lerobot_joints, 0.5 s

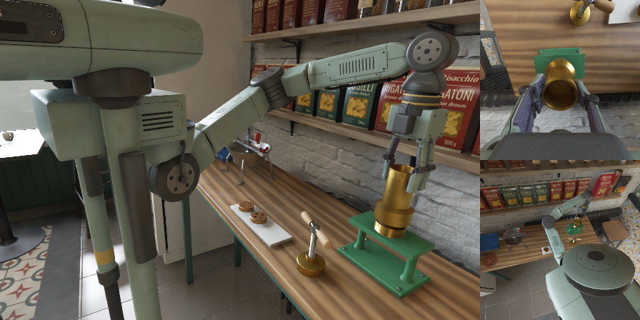R joints -5 116 77 89 64 102 -73, 589 -352 232, 0 0 -100, 28 96 0, 53. Torso joints 608. Base. Camera -16 -515 451, 63 70 -34, 75 -66 2
{"j1.pos": -5.5, "j2.pos": 115.6, "j3.pos": 77.4, "j4.pos": 88.6, "j5.pos": 64.1, "j6.pos": 102.0, "j7.pos": -72.8, "grip.pos": 44, "t1.pos": 607.5, "forward.pos": 0.0, "left.pos": 0.0, "turn_left.pos": 0.0}

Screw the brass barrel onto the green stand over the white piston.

{"j1.pos": -5.8, "j2.pos": 114.9, "j3.pos": 77.9, "j4.pos": 89.9, "j5.pos": 64.6, "j6.pos": 101.0, "j7.pos": -73.3, "grip.pos": 33, "t1.pos": 607.8, "forward.pos": -0.2, "left.pos": 0.0, "turn_left.pos": 0.0}
